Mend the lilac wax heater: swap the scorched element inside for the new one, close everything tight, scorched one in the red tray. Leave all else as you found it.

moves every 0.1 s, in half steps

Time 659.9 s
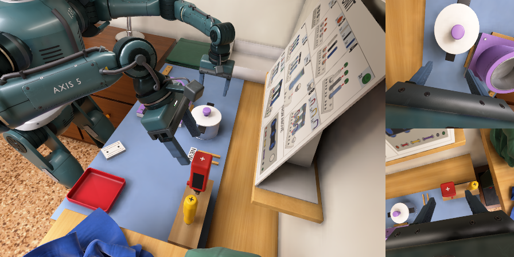C546 R507596328547587486472500404072e415561303 L529627425500600500404500528080e486576486

R499556498
R501526502
R501506502
hold
R500500500
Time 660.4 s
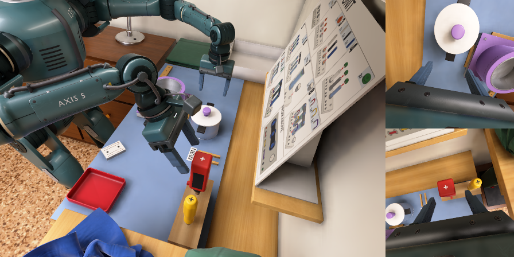C546 R507604328547587486473500404072e415564302 L529627425500600500404500528080e486576486

R508516500 L491496490493496498500
R525542499 L472488477480488497500
R533558499e522514510 L461482465470484496500
R532556497e522516510 L458480462466482497500e491502548
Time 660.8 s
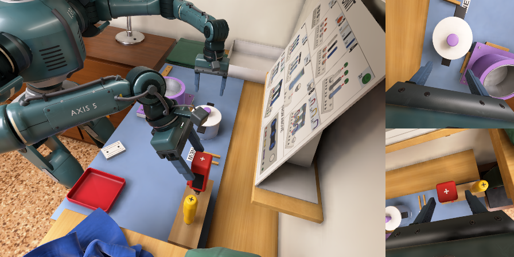C546 R511611328547587486473500404072e418567303 L524625420502599488402505520080e485577492

R528546496e519518509 L456478463466482497500
R524542495 L456478463468482497500
R517532495499500498460 L458480462468482497500
R507516496499502498460 L458478462468482497500
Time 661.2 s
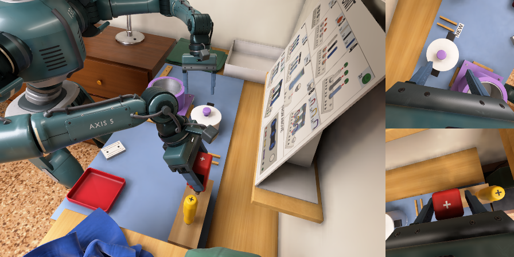C546 R517620327547587486473500404066e422571305 L514621412508593464401511505080e483579501

R502504499500500500460 L458476464468482497500
R500498500500500500460 L458476464468482497500
R500498500500500500460 L458478464468482497500
R500500500500500500490 L458476464468482497500
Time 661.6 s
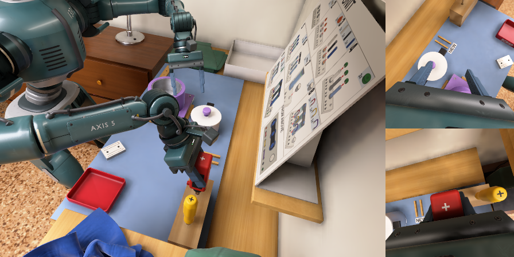C546 R517621327548587486472500404042e422571305 L505616404517582445402513488080e481581507

R500500500500500500490 L459476466468482497500
R500500500500500500490 L461478465468482497500
R500478500 L461476465468482497500
R500438500 L459476466468482497500
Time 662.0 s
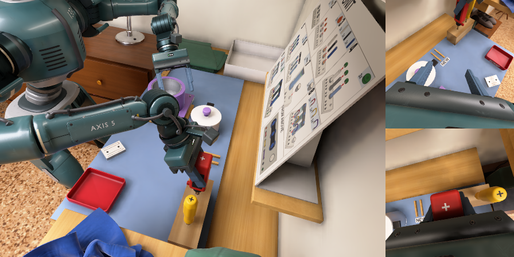C546 R517621327547587486472500404042e422571305 L497611397526568432404511474080e480585509

R498404501 L457474467466482497500
R497396503e498458509 L458474469468482497500
R491418519500492500500e496462507 L460474468467482495500
R481454543500480500500 L460474468467482495500
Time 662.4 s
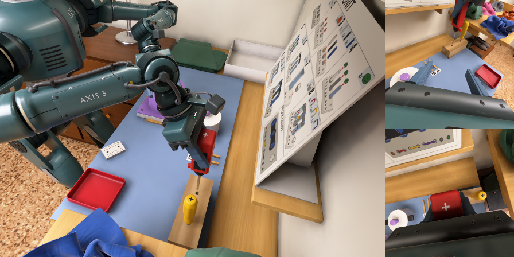C546 R516602327548587487473500404042e421563306 L488606390538549422409505460080e480593505

R472482560499470498500 L468478476474484497500
R467492566499466498500 L487488489487492499500
R466494570500464500500
R467496572501466502500
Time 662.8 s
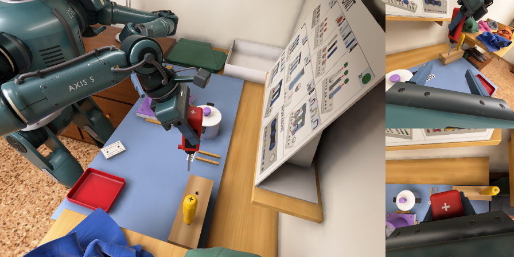C546 R509598342550587499499500400042e419562304 L483602386545537419413500451080e481599501

R467496572500466500500
R465496573500464500500e498498499
R464494571500464500500e501494502
R464494571500466500500e503494503
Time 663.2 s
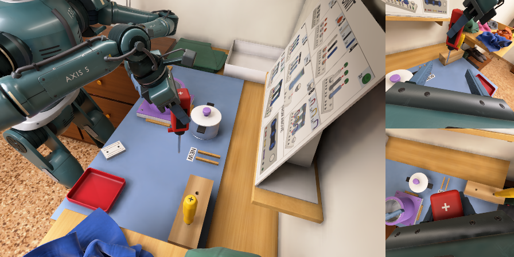C546 R502597358548587512525500403042e419562304 L483602386545537419412500452080e481599501

R464494571500466500500
R464494571500466500500
R472496556500472500500
R487498527
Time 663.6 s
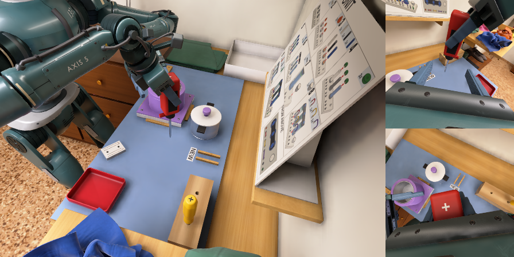C546 R495596372544587523547500412042e420562306 L483602386545537419412500452080e481599501

hold
R499498498
hold
hold
L518514468e507506475
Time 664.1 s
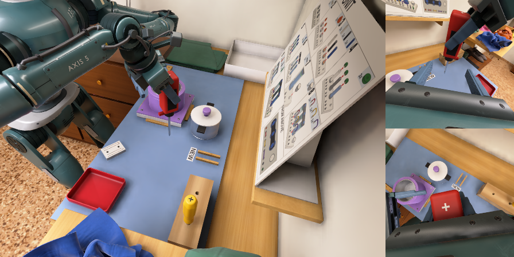C546 R494596373543587524549500413042e421562306 L483602386545537419413500452080e481599501

L538530437e511516451
L543536425e510518441
L537530435e508514448
L528518467
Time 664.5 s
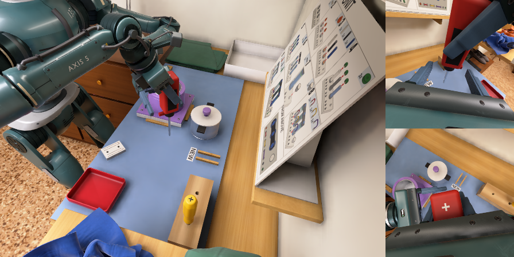C546 R494596373543587524548500412042e421562306 L491609372545537419413500452080e483602489

L522506498
L522500510
L520500513
L515500508
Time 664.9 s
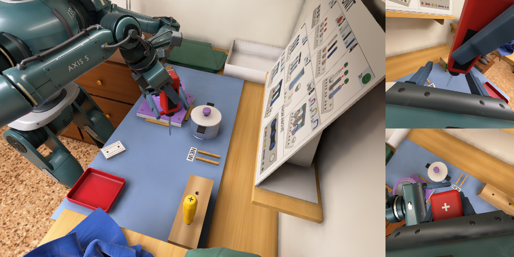C546 R495596373544586524548500413042e420562306 L495609373545536418412500452080e483601491

L502498506
L474488520
L451476539
L445470553
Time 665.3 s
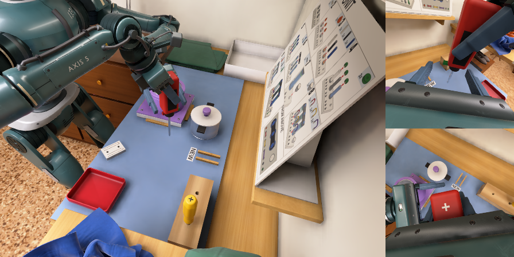C546 R495596373543587524548500412042e421562306 L493608376545537419413500452080e482601494

L456472563501498502496e492478550
L484490573507492510500
R496500507 L512508584516486520500
R478504538500504500500 L525516588520484526500
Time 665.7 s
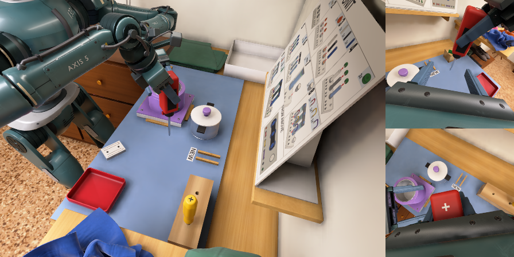C546 R494596373544587524548500412042e421562306 L487605393547545424416496446076e479595507

R456510571500506500500 L528518590520482526500
R446512586500508500500e525474530 L527518592522482525500e472464560
R446514588501508502500e531470537 L526516590522482525500e470464556
R446514588501508502500e538472545 L528516590520482526500
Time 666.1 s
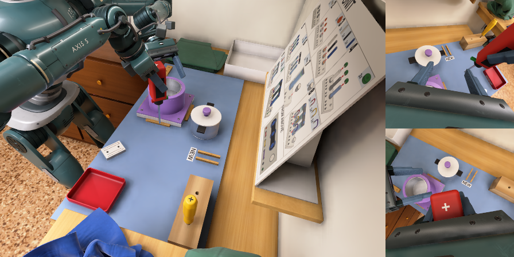C546 R485599388545587521544500410042e426557312 L492608411546562436424491436076e473588520

R446514588501508502500e542476552 L526518590520482526500
R446512588502508499500e541472561 L524518591522482525500
R444514589502508499500e541470569 L524516591522482527500
R446516586501508502500e542472580 L524514591520482526500
